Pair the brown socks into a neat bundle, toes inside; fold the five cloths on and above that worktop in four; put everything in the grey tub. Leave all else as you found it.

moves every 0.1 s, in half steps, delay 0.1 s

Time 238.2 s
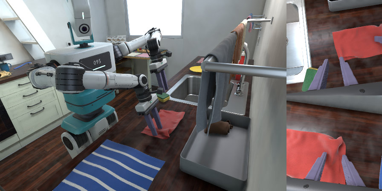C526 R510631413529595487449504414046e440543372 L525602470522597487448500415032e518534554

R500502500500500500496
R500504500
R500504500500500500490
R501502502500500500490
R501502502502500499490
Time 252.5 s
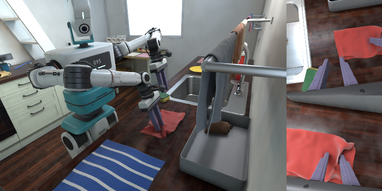C526 R513630420529595488449505414042e444543377 L525603470522597487448500415032e518534554

R496490493500500500516
R495488491
R497488490500500500504
R498488492
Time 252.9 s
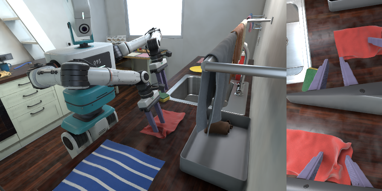C526 R513628419530595488449505414071e443541376 L525602470522597487448500415032e518534554

R497490497
hold
hold
hold
R505508496504500505500
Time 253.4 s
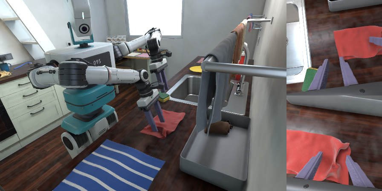C526 R512626418530595488449505414070e442540375 L525602470522597487448500415032e518534554

R507516494507500509500
R505520495504500507500
R501518498
R500514500
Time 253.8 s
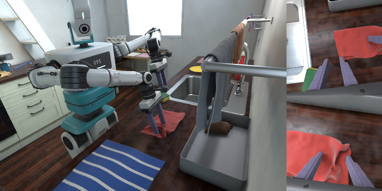C526 R513629417525596491449505414070e443543375 L525603470522597487448500415032e518534554

R500510500
R500508500
R500504500500500500493
hold
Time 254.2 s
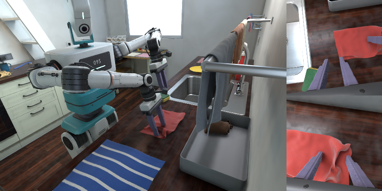C526 R513631417525596490449505414071e443544375 L525602470522597487448500415032e518534554

R501504502500500500490
R503502503502500499495
R504502505502500499492
R504502505
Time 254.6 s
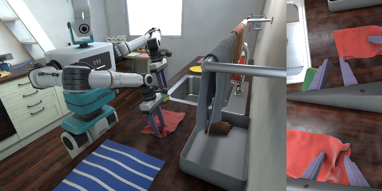C526 R513632417525596490449505414059e444544376 L525602470522597487448500415032e518534554

R504502505502500499495
R504502505
R504502505501498498494
R502502506
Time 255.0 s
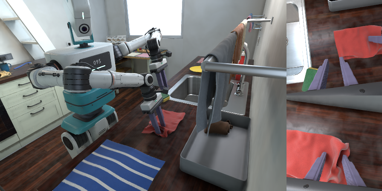C526 R514632418525596491449505414048e444544376 L525602470522597487448500415032e518534554

R502502506504500499495
R504502505504500499500
R504502505504500499495
R504504505
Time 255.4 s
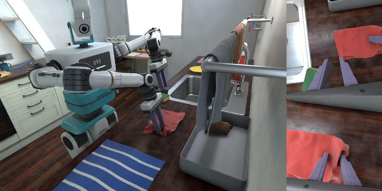C526 R515631419526596493449507414037e444544376 L525602470522597487448500415032e518534554

R504504505503498497494
R504502505503498497500
R504502505504500499500
R503504503504500499500
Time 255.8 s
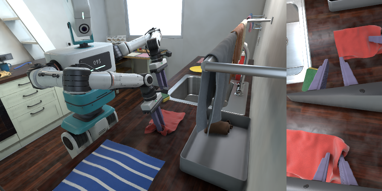C526 R515631420528596495450510414026e444545375 L525602470522597487448500415032e518534554

hold
hold
R502504501496500501495
R503504503493502504489
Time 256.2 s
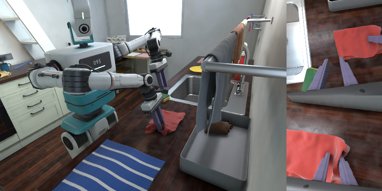C526 R516631421528596496450511414026e443545375 L525602470522597487448500415032e518534554

R504504505495502504500
R504504505498500501490
R503502503500500500493
R504502505500500500493
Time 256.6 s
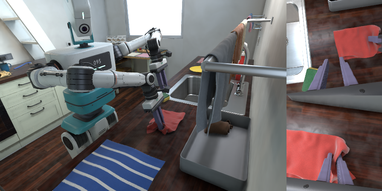C526 R516632422526596492450507414015e446545378 L525603470522597487448500415032e518534554

R504502507500500500495
hold
R501502504
hold
